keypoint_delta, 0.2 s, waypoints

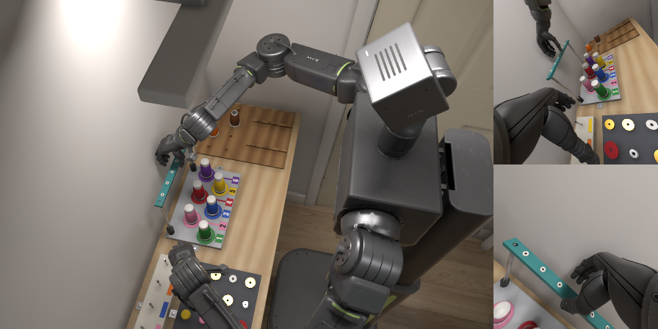R -219 963 648, -1 100 -5, -99 0 17, 35, tips 13 14 105, 18 63 106, 3 61 105, -11 60 103, -24 61 92. L -144 1005 354, 0 100 0, 39 0 -92, 81, tips 13 10 103, 18 -89 104, 3 -89 105, -11 -90 102, -24 -88 86. Base. Camera 1201, 0 83 56, 100 0 0

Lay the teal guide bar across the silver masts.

R514495492507501511498501511t500501499i500501500m500502500r500504499l500505500 L500500500 B500500500
